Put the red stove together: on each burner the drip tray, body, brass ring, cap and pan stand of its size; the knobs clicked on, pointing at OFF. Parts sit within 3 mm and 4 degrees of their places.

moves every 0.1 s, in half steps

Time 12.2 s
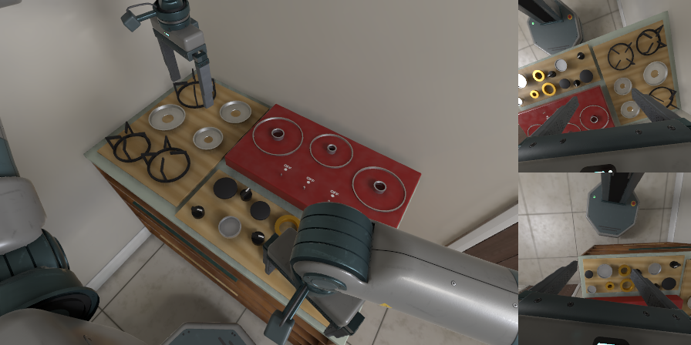C557 R521636272500600500430500572128e597581237 L460621391500600500431500572128e382547357

R500498496 L500498496
B499504494
B496514482
L498498498 B494524470
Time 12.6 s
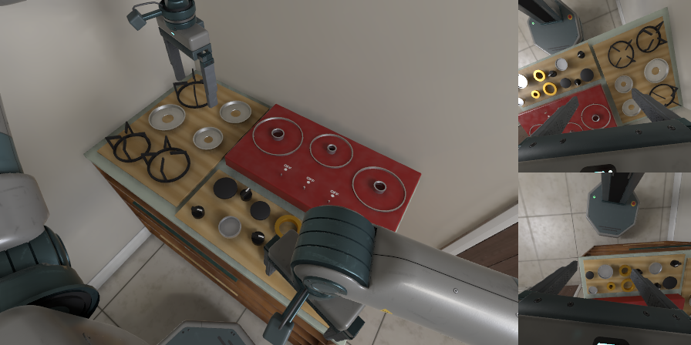C557 R520637271500600500433500574128e595581235 L464621392500600500433500574128e383547360

B493525470
B496515482
hold
hold
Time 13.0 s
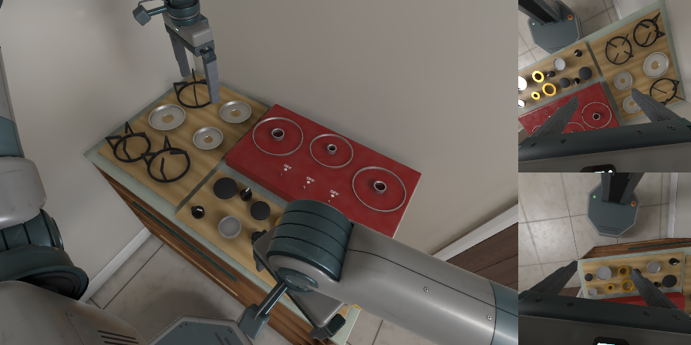C557 R516636272500600500436501577128e590581231 L465622395501600499436501577128e385547367

hold
hold
hold
R492498503
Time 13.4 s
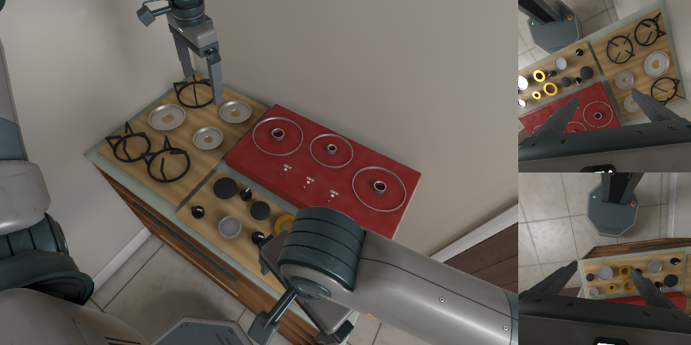C557 R517636271500600500436500577128e591581230 L467621394500600500437500577128e386547367

hold
hold
hold
hold
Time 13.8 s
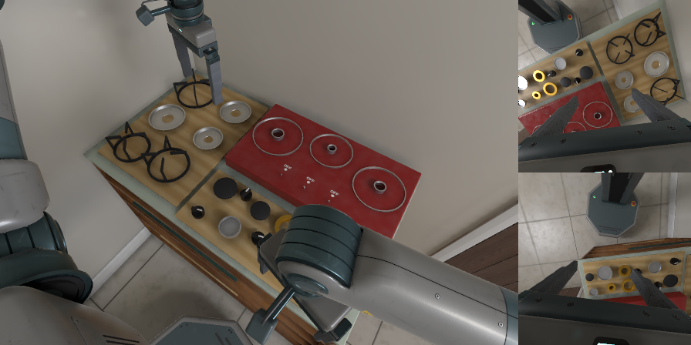C557 R517637271500600500436500577128e590581230 L467621395500600500437500577128e386547367

hold
hold
hold
L498496498
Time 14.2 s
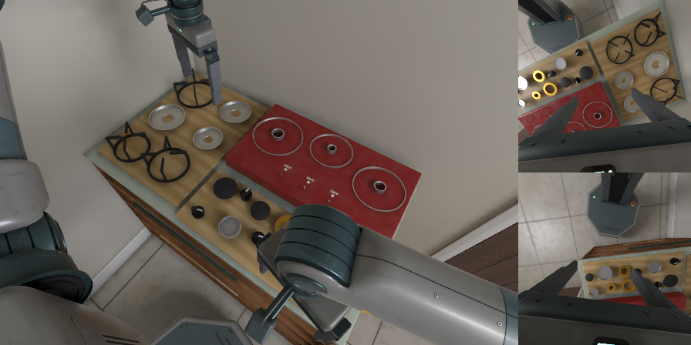C557 R517636271500600500436500577128e590581231 L466622395500600500437500577128e386547367

L494496501502498500500
L487496507
L478496514504496500500
L470494519504494500500e485502494
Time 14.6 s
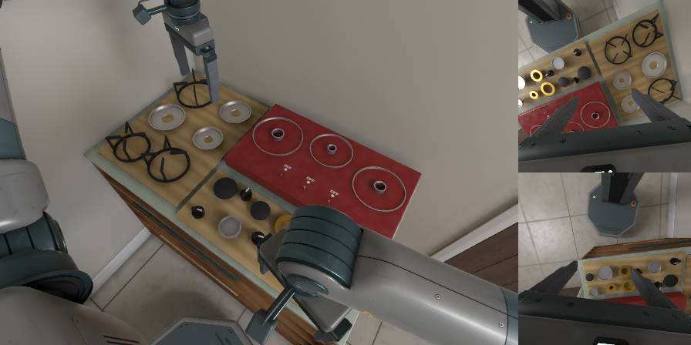C557 R517637271500600500436500577128e590581230 L464621397500600501435499576128e384548367

L463494524504492500500e481500492
L457494530504490500500e475502491
L450494533506488501500e471508493
L444496536506488501500e465510490
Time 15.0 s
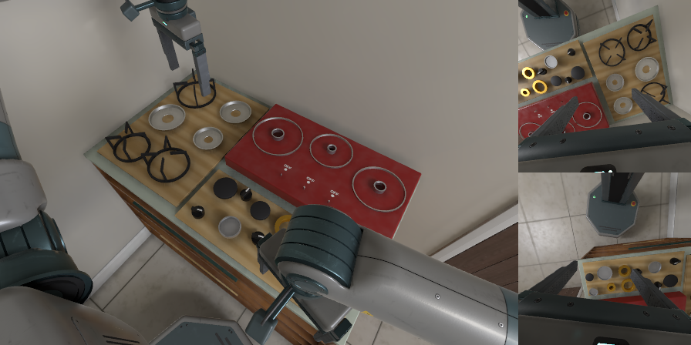C557 R517636271500600500436500577128e590581230 L456621402500600504431497572128e379549365

L438498538506486499500e463514490
L433502541506486501500e457516487
L427504540508484501500e459520490
L423508540506484501500e457524489
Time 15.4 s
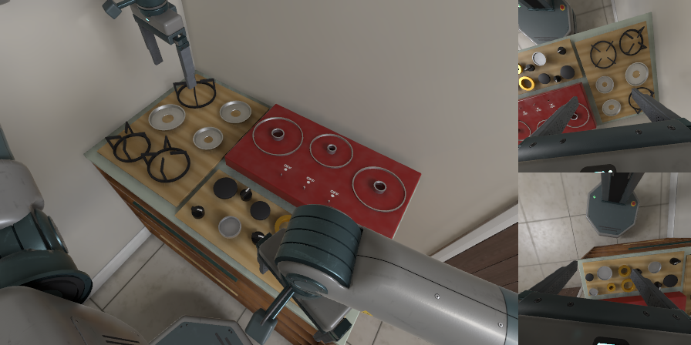C557 R517636271500600500436500577128e590581230 L445622410500600507425495566128e371552363

L419514540506484501500e457528489
L418518537506484503500e457532489
L416524535504484502500e459536490
L418530533504484502500e461540492
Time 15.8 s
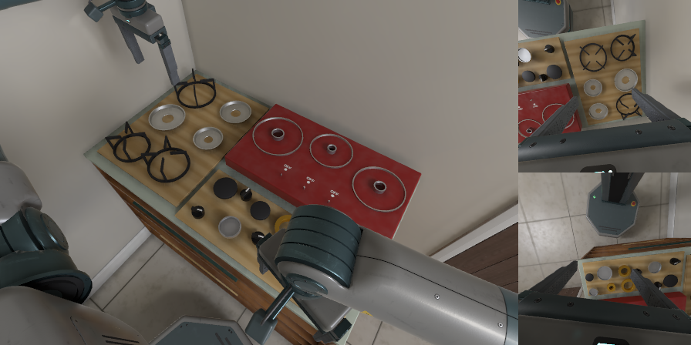C557 R517637271500600500436500577128e590581230 L430625417499600510419494558128e363558361

L420536532502484502500e463544492
L423542526502484502500
L429548523500486502500
L435552521500488504500e474556499
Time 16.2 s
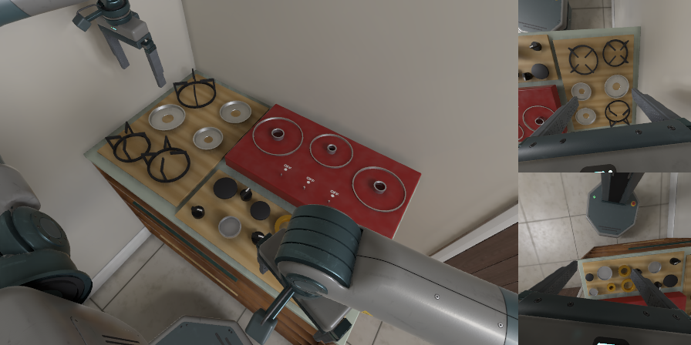C557 R517637271500600500436500577128e590581230 L419632421498599510414493551128e355567359

L442556518500490504500e481558504
L450560515500492504500e485564506
L458562514500492504500e491566509
L468564513497494506500e497572512
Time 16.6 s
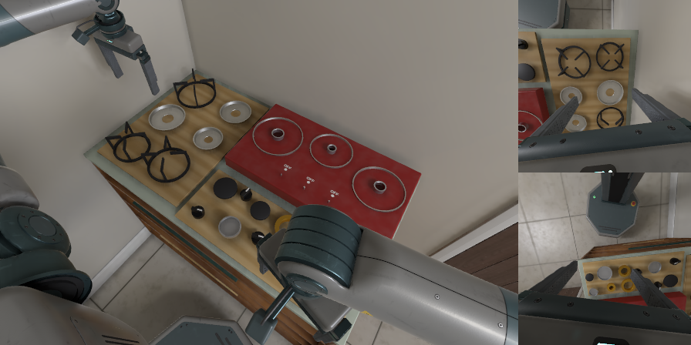C557 R517636271500600500436500577128e591581230 L409644425496600509411492546128e352577359

L479564512497496506500e502572514
L487564511497498506500e508572517
L497560510499500506500e514568520
L505556511499500506500e522562522
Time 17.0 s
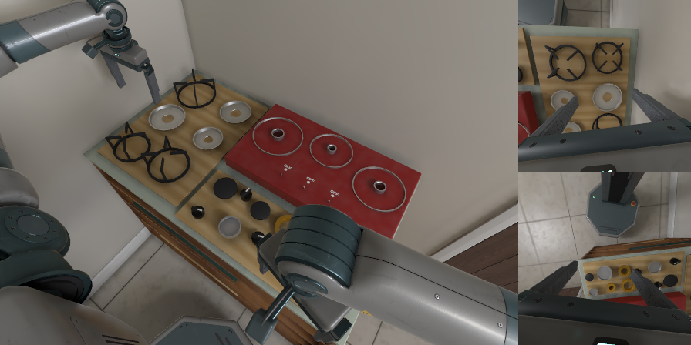C557 R517637271500600500436500577128e591581230 L407654427493600507411491545128e352587361

L511552509499502508500
L517546512501504508500
Re498502502 L521542512501504508500e536548524
L527534513503506508500e535542526
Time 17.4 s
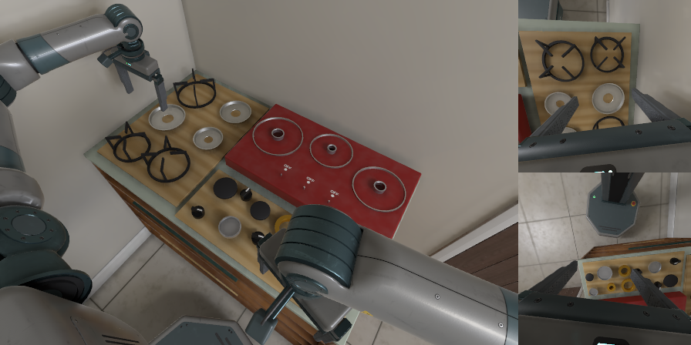C557 R517636271500600500436500577128e591581230 L410664430488599507413486547128e357596365

L531528515503506508500e539536526
L533522516503508508500e540530524
L533516516505508509500e542524525
L533510516505508509500e540518522
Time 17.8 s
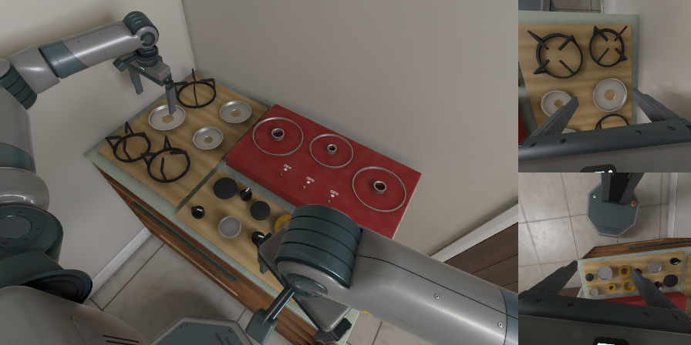C557 R517637271500600500436500577128e590581230 L416668433483598509416481550128e363601369

L531506515505506509500e542514523
L531502515505506509500e540510520
L529498515507506509500e540508520
L527496513507506509500e536504518
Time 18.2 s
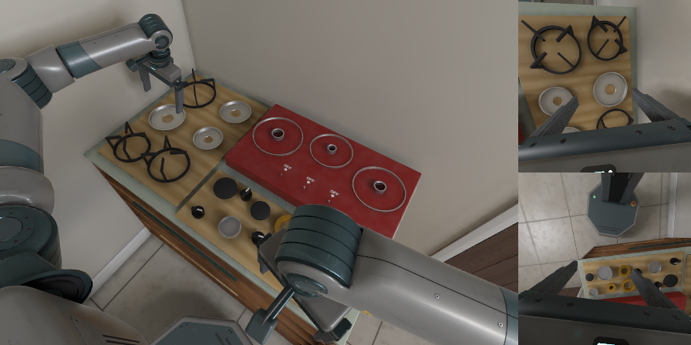C557 R517636271500600500436500577128e590581230 L421669437478597513419475552128e369603372

L525494513505506509500
L521492512505506507500
L519492510506504505500
L515490508506504505500e523500511
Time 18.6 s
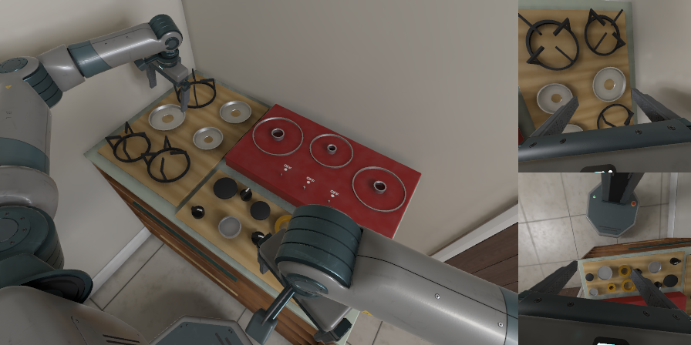C557 R517637271500600500436500577128e590581230 L425668439475595517421470554128e374604374

L512490505e519498508
L510492505e517494508
L506494503502502502500
hold
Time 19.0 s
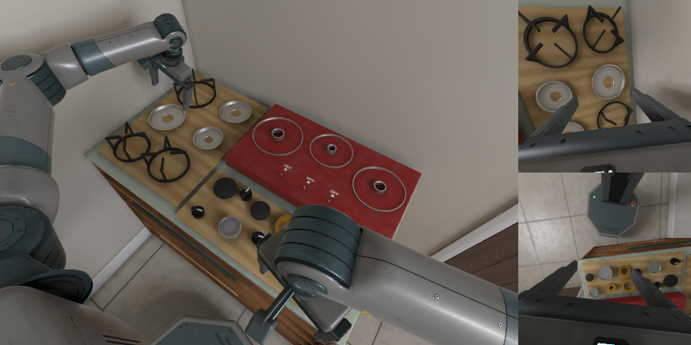C557 R517637271500600500436500577128e590581230 L426667440474595518423468555128e376603375

hold
hold
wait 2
L501496494
L501494494
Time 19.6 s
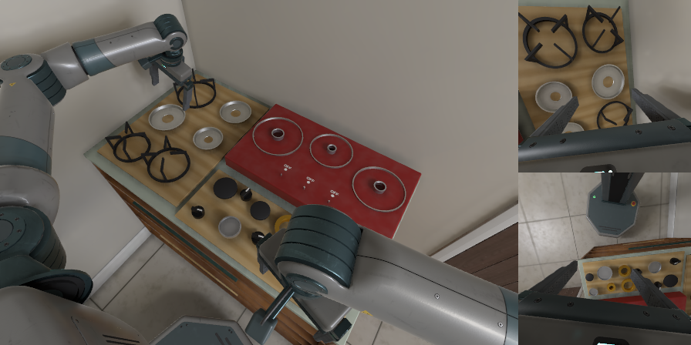C557 R517636271500600500436500577128e590581230 L426667440473595518423468555128e376603375

hold
hold
hold
L500508496500500500460
L500526496500500500460
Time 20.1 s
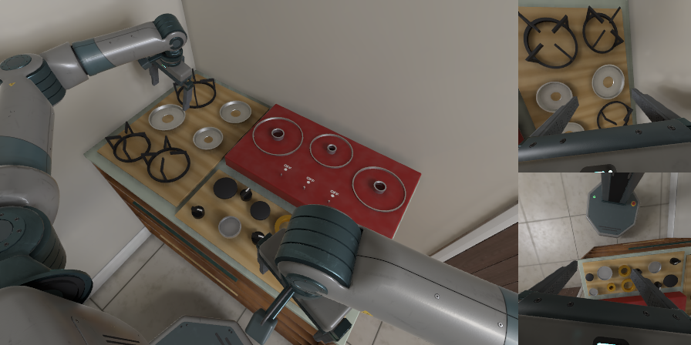C557 R517636271500600500436500577128e590581230 L426667440473595518423468555116e376603375

L500556498500500500460
L498580498500498498460
L498598498502498498460
L498602496502500498465
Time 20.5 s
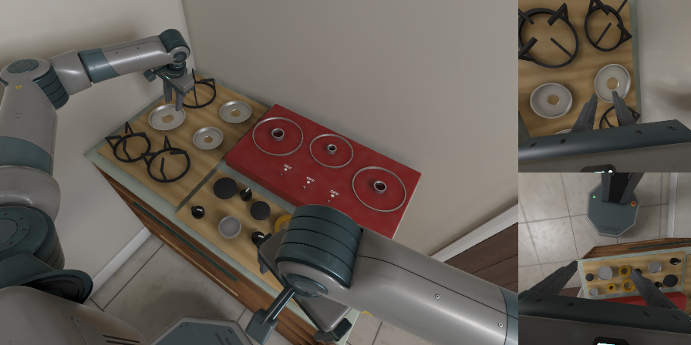C557 R517637271500600500436500577128e590581230 L426680440474595518422468554036e377606375

L498588496
L498564498
L500538498500500500500
L500522498
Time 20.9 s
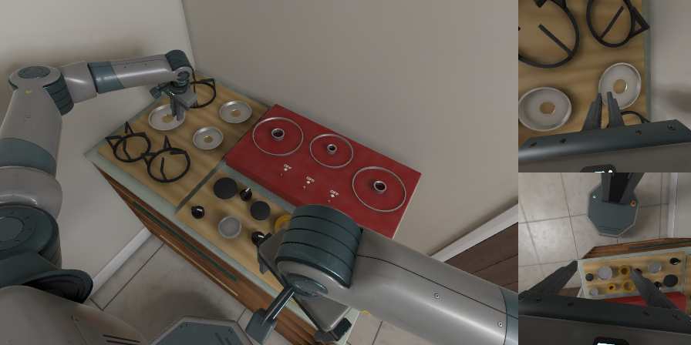C557 R517636271500600500436500577128e590581230 L426693440474595519422468555013e378610375

hold
hold
hold
L500496496
hold
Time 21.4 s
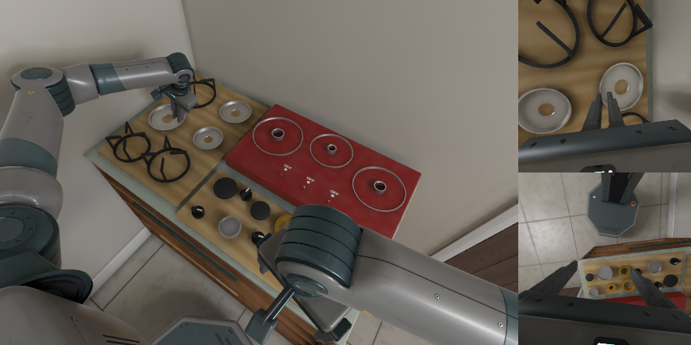C557 R517636271500600500436500577128e590581230 L426695440474595518422468554013e379610375

hold
hold
L502500496
L507504493
L509506491
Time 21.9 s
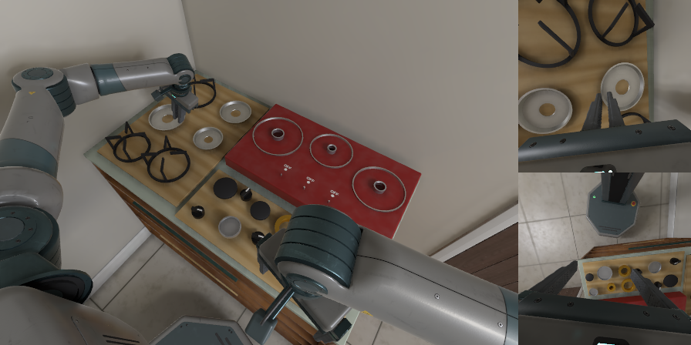C557 R517636271500600500436500577128e590581230 L427695439474595518422468554013e379611376

L509508491
L502518496
L496528500
L490534503
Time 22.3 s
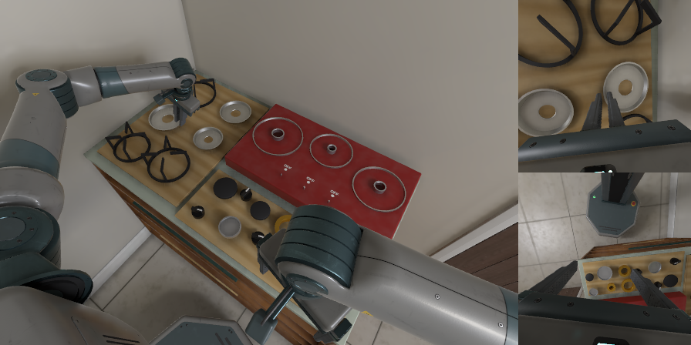C557 R517637271500600500436500577128e590581230 L427699439474595518422468554013e380612376

L489534505
L494522503
hold
hold
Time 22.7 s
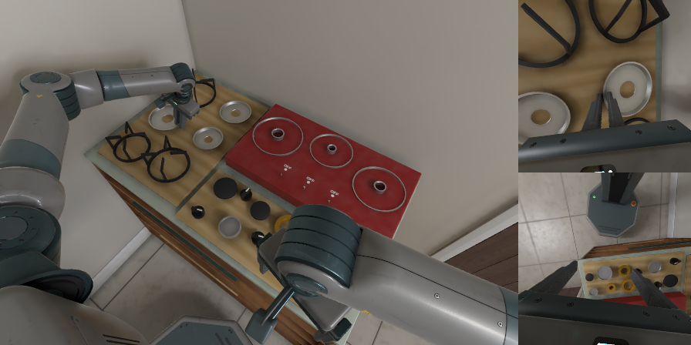C557 R517637271500600500436500577128e590581230 L426703440474595518422468554013e381614376

hold
L498496498502500500487
hold
hold
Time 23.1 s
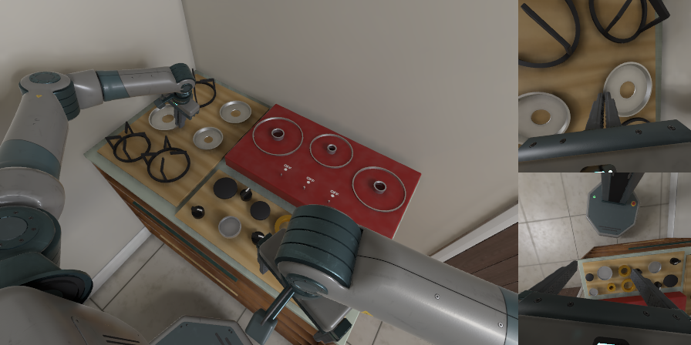C557 R517637271500600500436500577128e590581230 L426703440474595519422468554006e380614376

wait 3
R510498483 L500484498500502500500
R526498467 L500468496500506500500
R549498437 L504438496500518500500
R568498413 L511410493500532500500
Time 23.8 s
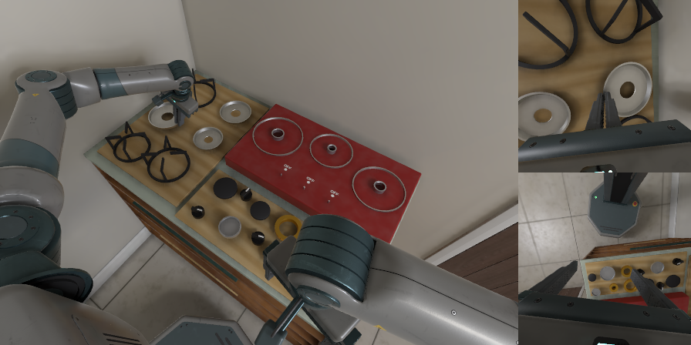C557 R521636267500600500436500577128e593582224 L426699440475595519424468557006e379612375

R582498394e546516350 L525388489500546502500
R586500389e540518333 L544382481502554500500
R587500387e529520324 L574410466502556502500
R588500389e515526321 L600444452500558500500
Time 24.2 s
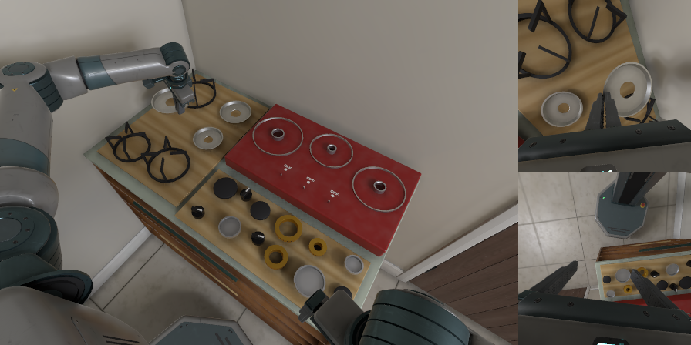C557 R534636251500600500436499577128e601585196 L431683438481595526442468574006e374606374

R590498391e502526317 L619474444500558502500
R592498391498500500500e486526315 L625490441500558500500
R589498387e472524312 L627496437500558500500e554508520
R585500384e458526314 L628498435500558500500
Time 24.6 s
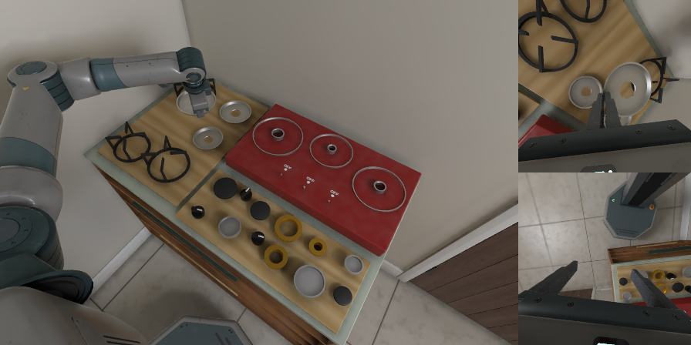C557 R552636230499600500436499577128e600589163 L454678428491595531475468591006e380607377

R585500386e443518321 L630496435500558500500
R582500392 L630496435500558500500
R567500415 L628498435500558498500
R547496439 L628496435500560498500
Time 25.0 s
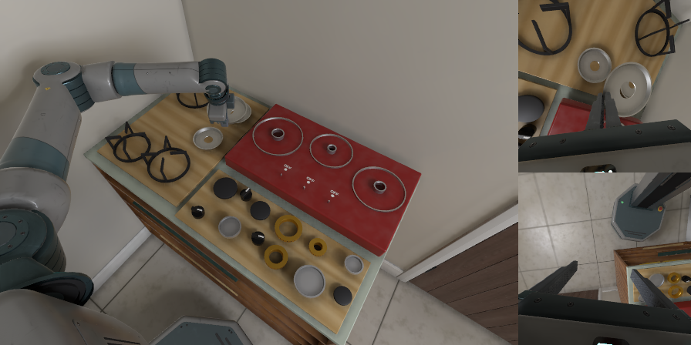C557 R566637212499600500436499577128e589592134 L477678417502595532508468594006e391610380

R526498467 L628498435500560498500
L627500437500558500500e583514511
L621500439500554500500e582510509
L609500443500550498500e576508506
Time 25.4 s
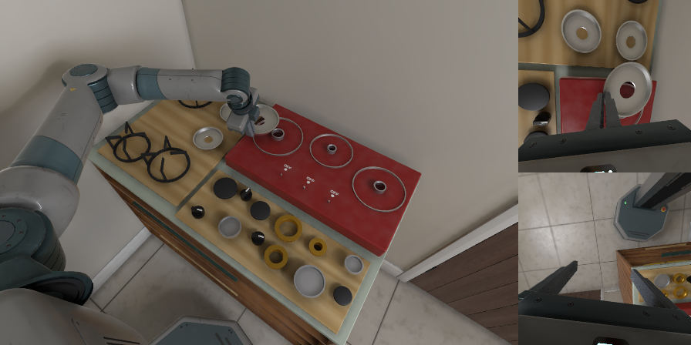C557 R569636208499600500436500577128e586592129 L499678407513595529540469586006e405612382

L581504456500536498500e556508504
L552506469500522498500
L526510485
L511508493
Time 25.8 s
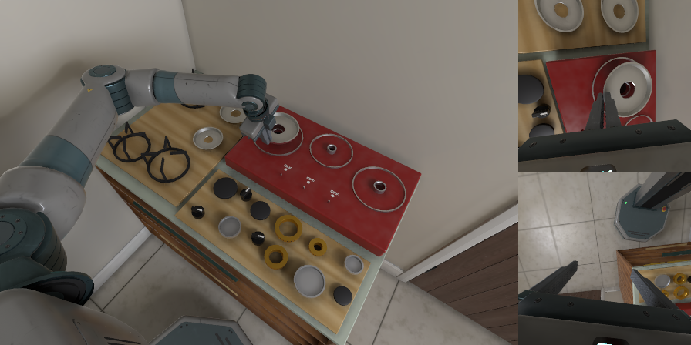C557 R569637208500600500436500577128e586592129 L511680401518595526554469578006e413614383

R498498498 L502506498502502498500
hold
hold
hold
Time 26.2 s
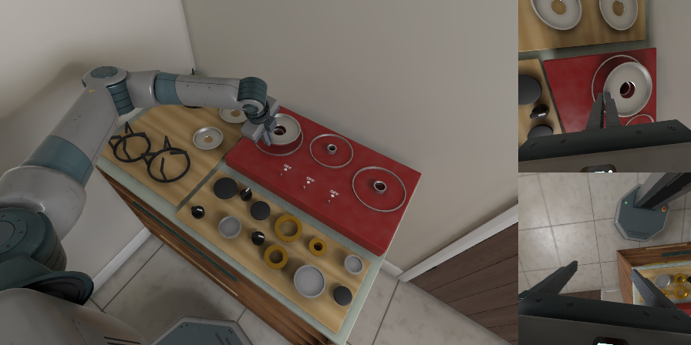C557 R569637208500600500436500577128e586592129 L511681400519595526555468577006e413614382

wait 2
R496498500
L496498502
R496498498
hold
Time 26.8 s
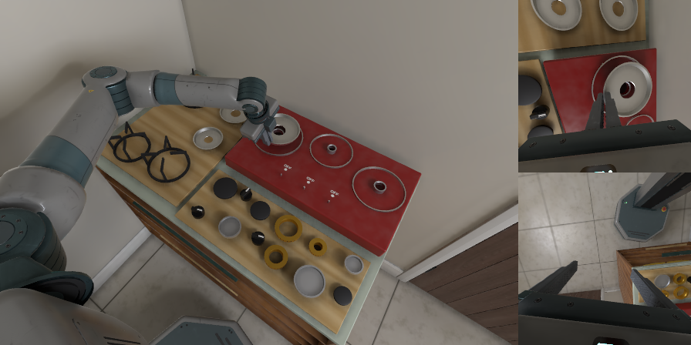C557 R569636208500600500436500577128e586592129 L511681401519595526555468577006e413614382

hold
hold
L496510500
L494522499500500500500
L492530499500500502500
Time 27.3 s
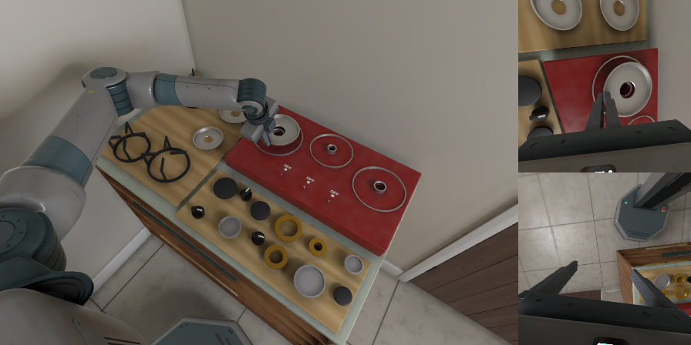C557 R569636208500600500436500577128e586592129 L510683401519595526555468577006e413615382

L496528500
L498522500
L498516500
hold
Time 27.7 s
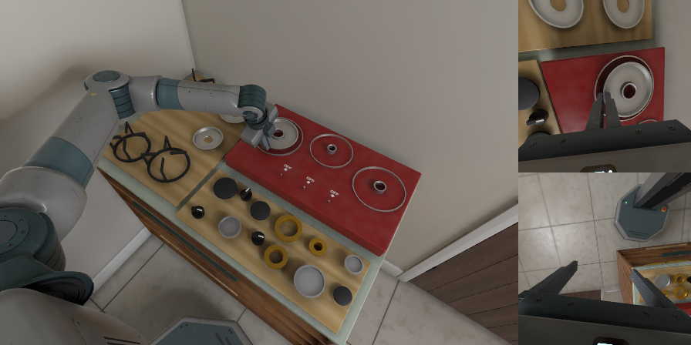C557 R569637208500600500436500577128e586592129 L510688401518595526555469577006e413617382

hold
hold
R498498500 L498498500500500500510
L498498500500498500507
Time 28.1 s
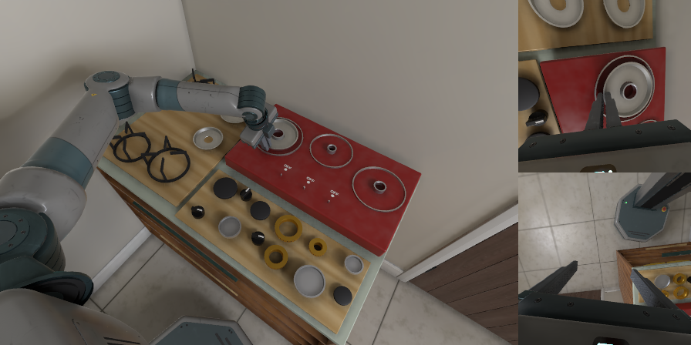C557 R569636208500600500436500577128e586592129 L510688401518595526555468577015e413617382

L498500498
hold
L498496498
L496486498
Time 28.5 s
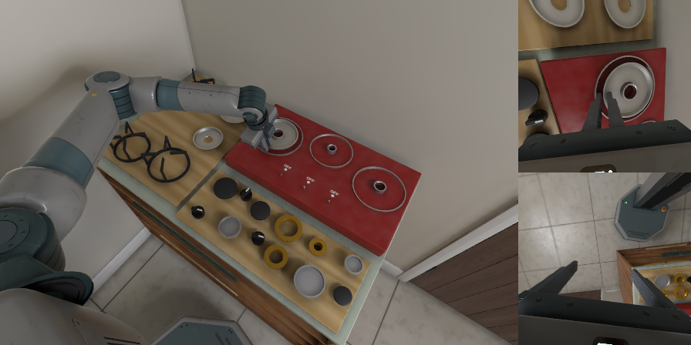C557 R569636208500600500436500577128e586592129 L510688401518595526554469578012e413617382

L492472497
L480464498500494500500
L463462504500484500500
L436468511500472500500
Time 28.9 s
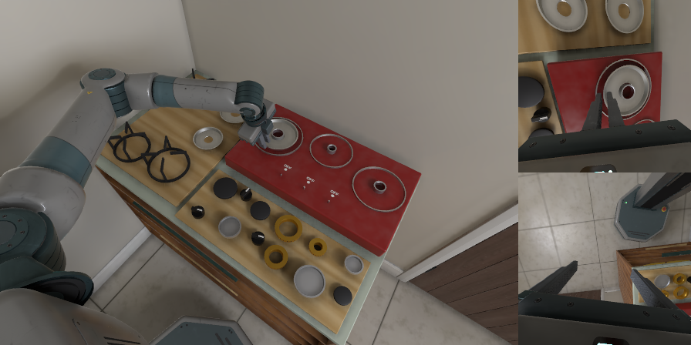C557 R569636208500600500436500577128e586592129 L507683401517595526552469580012e411615382

L412478517500464500500
L395492519500458500500
L389502520500456500500
L389508520500456500500
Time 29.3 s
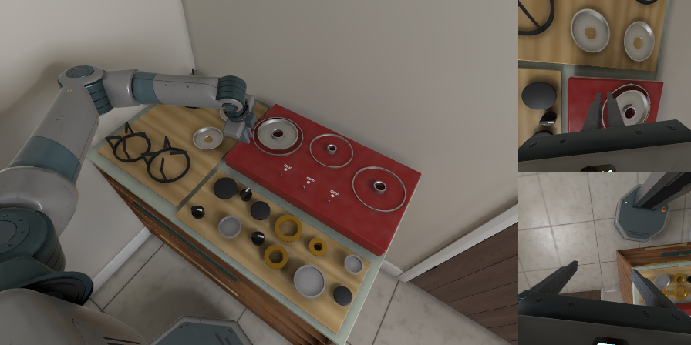C557 R569636208500600500436500577128e586592129 L491681404511595530532468589012e399613381

L389510520500456500500
L389516518500456500500
L391522519502454500500
L396532517502454500500
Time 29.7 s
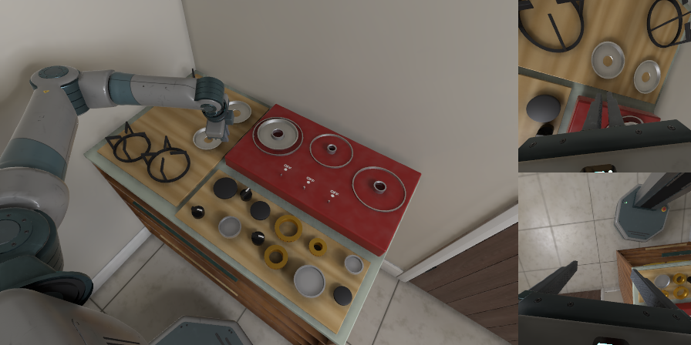C557 R569636208500600500436500577128e586592129 L472684407503595532507468595012e386611378

L404540516500458500500
L426544510500466502500e469498489
L453542507500476502500e487502495
L478534502500486500500e500502500
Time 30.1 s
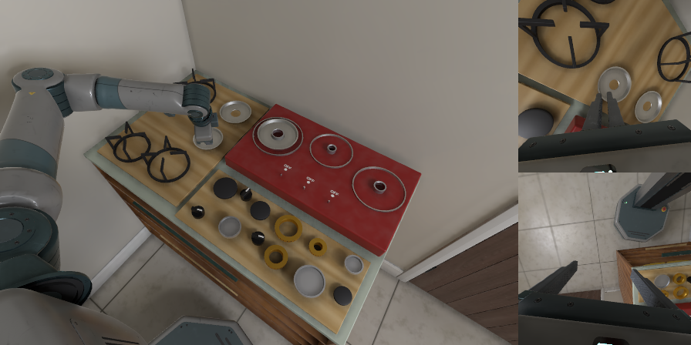C557 R569636208500600500436500577128e586592129 L459691410496595532486468594012e379611376

L490524501
hold
hold
hold
